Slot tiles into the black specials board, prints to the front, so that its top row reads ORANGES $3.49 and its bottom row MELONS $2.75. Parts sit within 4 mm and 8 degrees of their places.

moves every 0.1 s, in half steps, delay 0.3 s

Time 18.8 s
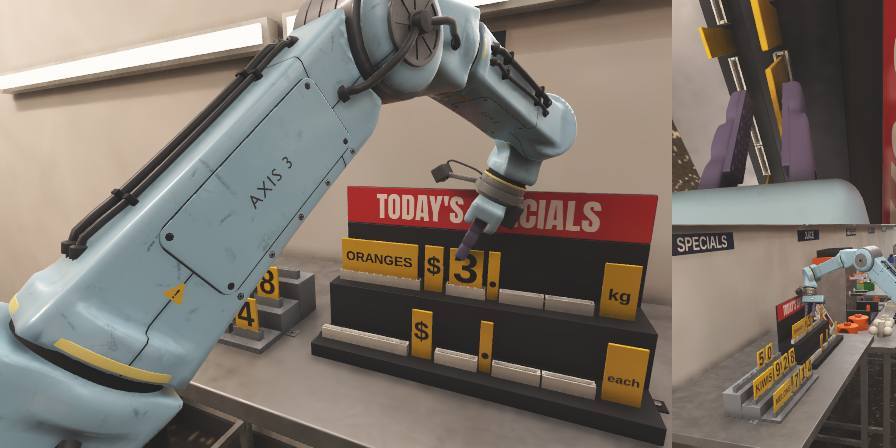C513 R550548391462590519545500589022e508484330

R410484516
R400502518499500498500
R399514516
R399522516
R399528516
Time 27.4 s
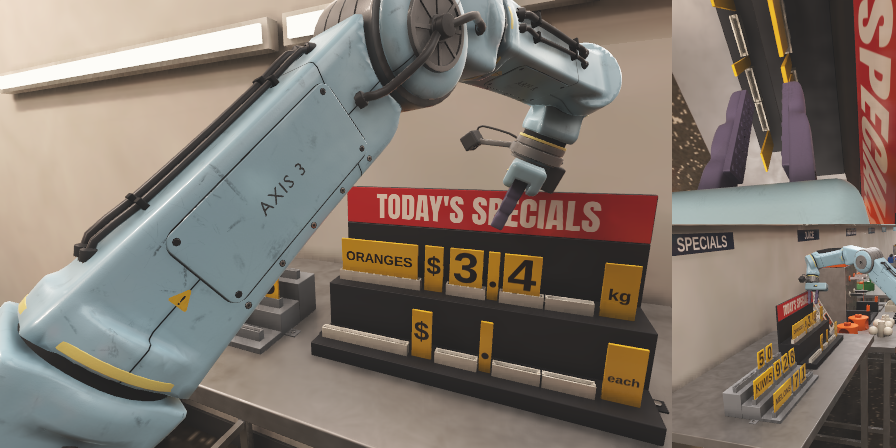C513 R559536386465592518545500589022e512486328

R399504541
R396508541
R396510541
R397512542501500502500
R397512542
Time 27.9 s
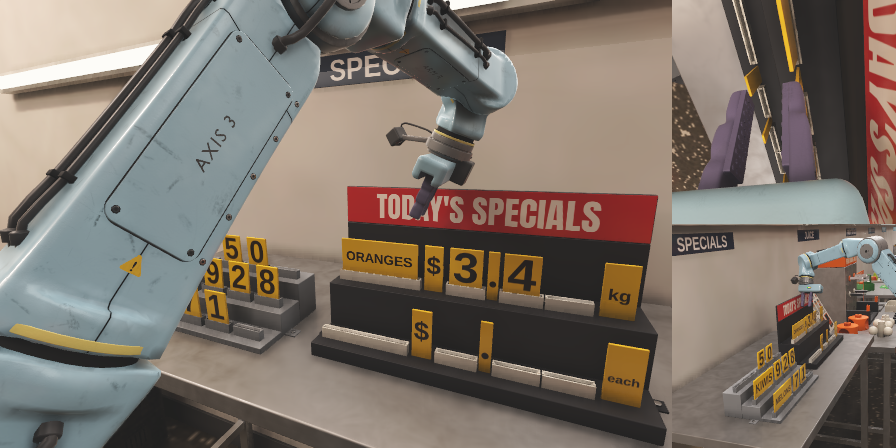C513 R531534397465592518545500589022e495475329

R396514541
R396516541499500503500
R397518542
R400518543
R397518542
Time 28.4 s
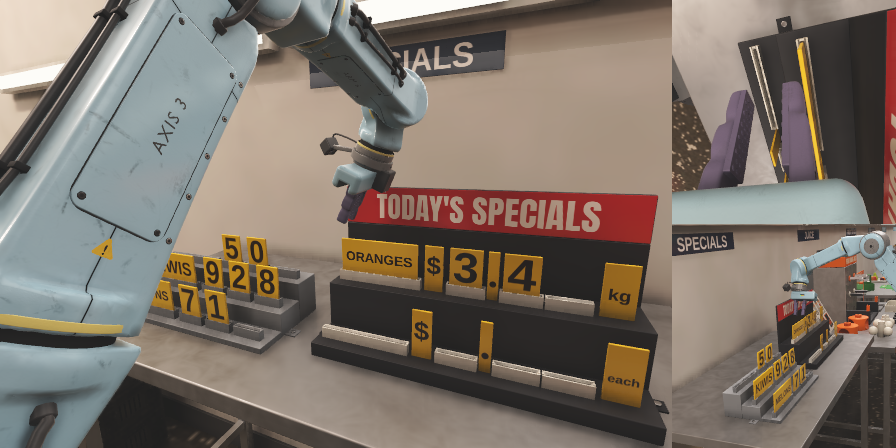C513 R502538408464592518545500589022e481470331

R396520541501500502500
R398522540
R399522541
R397522542
R401524540501500502500
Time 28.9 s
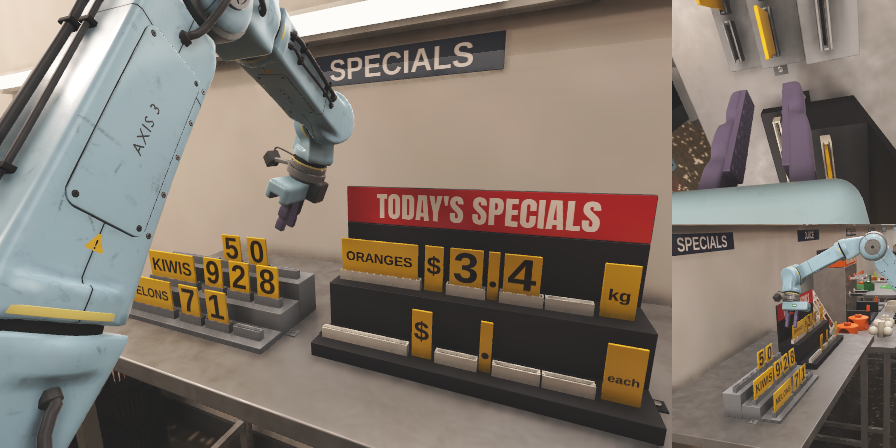C513 R475543420463591518545501589022e470470337

R401528540
R404532538
R410538535
R431548528
R457554518
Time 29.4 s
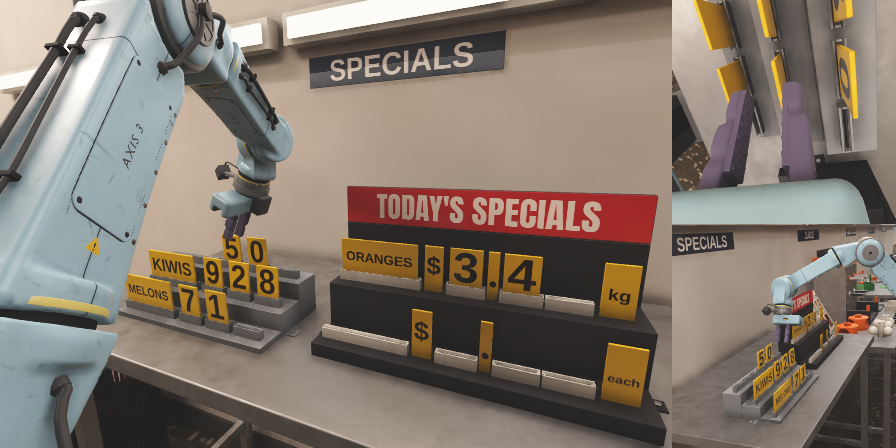C513 R447550431462591518545501589022e459475345

R482552505e503518517
R495548499
R501540497
R498530497
R499516498
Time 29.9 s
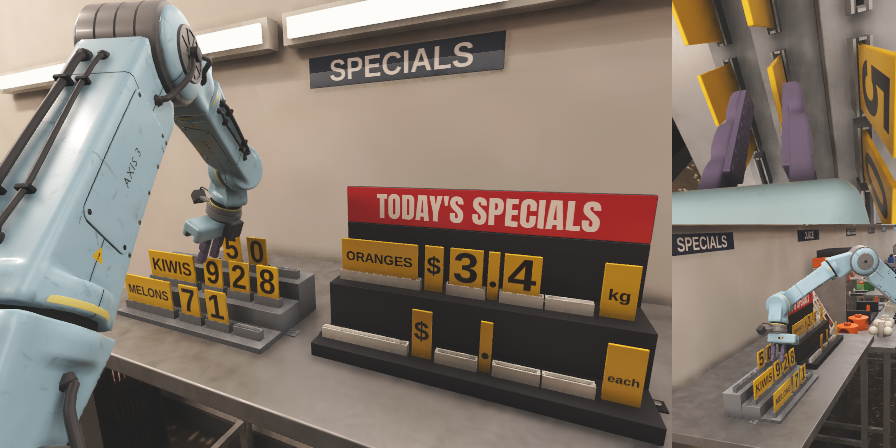C513 R434563436462591518545501589022e452481352

hold
hold
hold
hold
R500500496500500500478
R498500492
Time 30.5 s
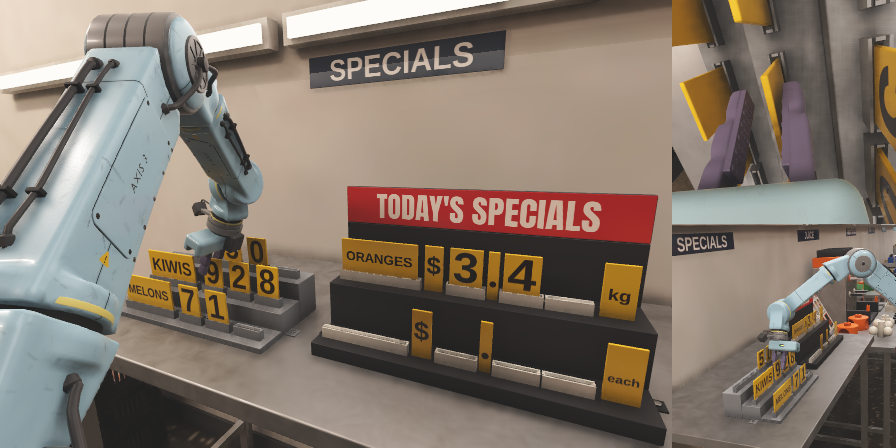C513 R434569435462591519545501589022e453483354

R496500493
R498498497
R500488500
R500470500
R500442500
R500418500
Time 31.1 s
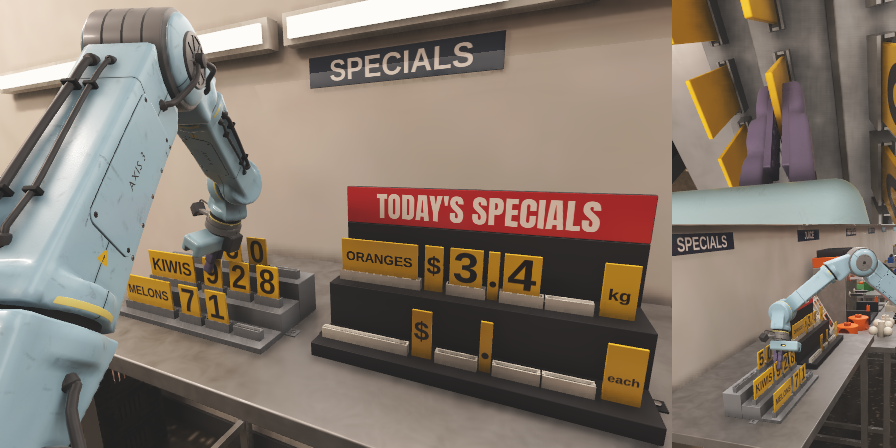C513 R433569434462591519545501589003e453482353

R500406500
R503410498
R524426489
R547444478
R571462467501500502500
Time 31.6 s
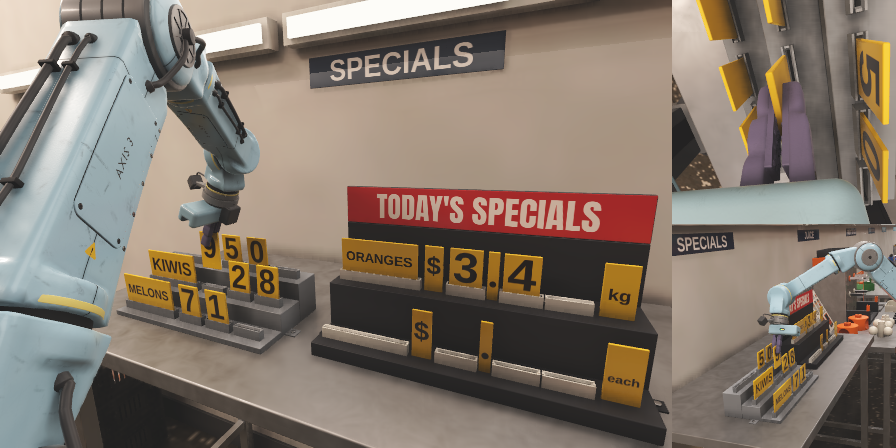C513 R433554434462591519545501589003e452477348

R588472457
R597480452
R599486451
R599490451
R598490449
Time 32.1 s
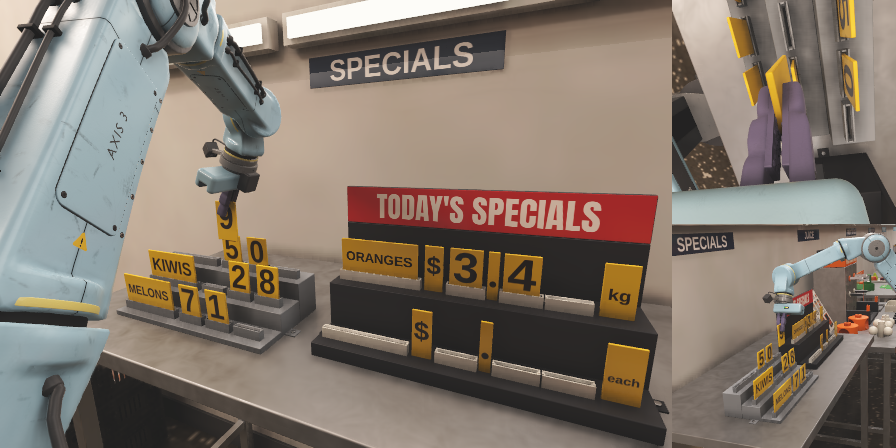C513 R445538429462590519545500589003e458470339

R599492451
R599494451
R600496450
R600494450
R597496452
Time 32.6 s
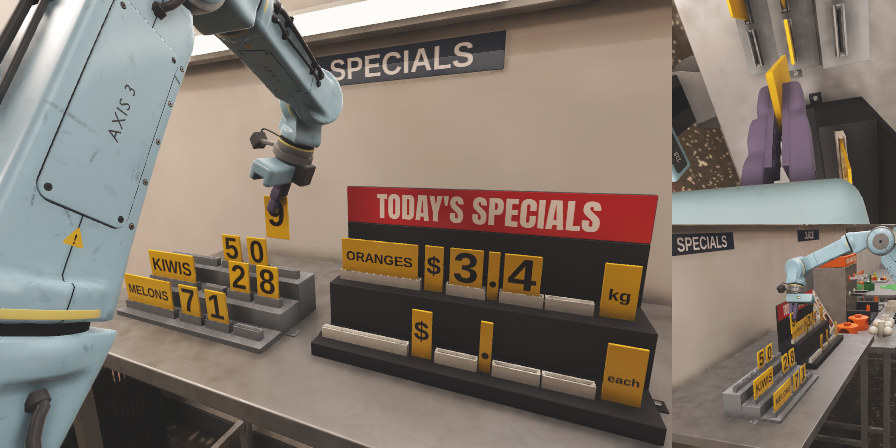C513 R475534414461590519545500589003e468466330

R600498453
R600498453
R601498452
R600498450
R600500453
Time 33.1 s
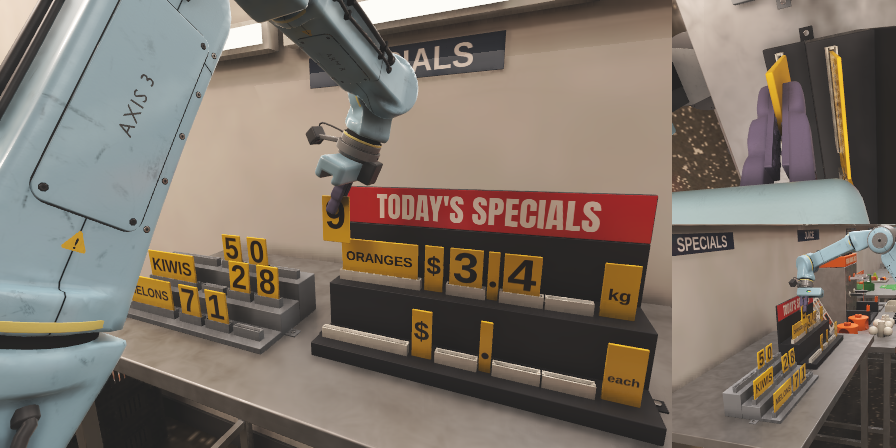C513 R501533400461590519545501589003e478465325

R601502454
R601502454
R602502453
R602504456
R601506459
